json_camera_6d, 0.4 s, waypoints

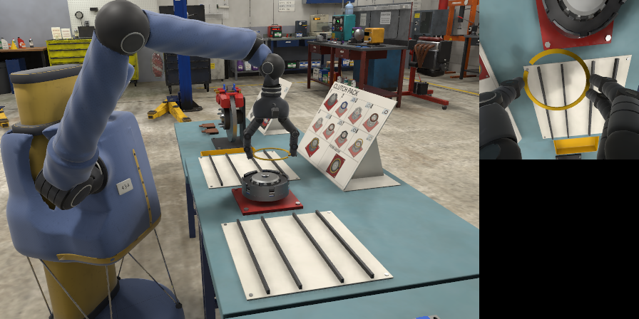R 97 -27 1309, 0 95 32, -100 1 -3, 116, tips 0 -75 176, 15 65 178, -15 63 178. Base. Camera 1340, -3 -95 -32
{"arm": {"position": [0.097, -0.027, 1.309], "rotation": [0.037, 0.321, -0.947, -0.999, 0.012, -0.035], "gripper": 0.116, "thumb": [0.000, -0.075, 0.176], "index": [0.015, 0.065, 0.178], "middle": [-0.015, 0.063, 0.178]}, "base": [0.000, 0.000, 0.000]}

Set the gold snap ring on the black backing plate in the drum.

{"arm": {"position": [0.084, -0.012, 1.242], "rotation": [-0.385, 0.305, -0.871, -0.923, -0.123, 0.365], "gripper": 0.102, "thumb": [0.000, -0.062, 0.178], "index": [0.015, 0.056, 0.179], "middle": [-0.015, 0.054, 0.179]}, "base": [0.000, 0.000, 0.000]}
